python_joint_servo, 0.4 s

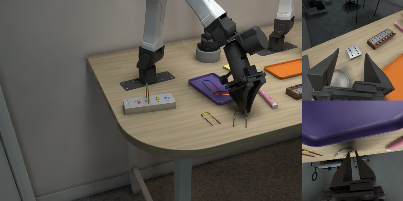R joints 32 8 126 10 110 25, 404 -134 17, 64 -1 -77, 0 100 -1, 16. L joints -32 -4 153 -5 37 119, 382 312 82, 72 -50 -48, -65 -74 -20, 75. Camera 1068 -732 571, -79 34 -51, 42 91 -4
right.servo_j([0.556, 0.148, 2.203, 0.182, 1.918, 0.438])
right.gripper.move(0.016)
left.servo_j([-0.556, -0.064, 2.679, -0.096, 0.639, 2.071])
left.gripper.move(0.075)

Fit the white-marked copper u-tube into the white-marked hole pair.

right.servo_j([0.555, 0.155, 2.209, 0.165, 1.913, 0.438])
right.gripper.move(0.003)
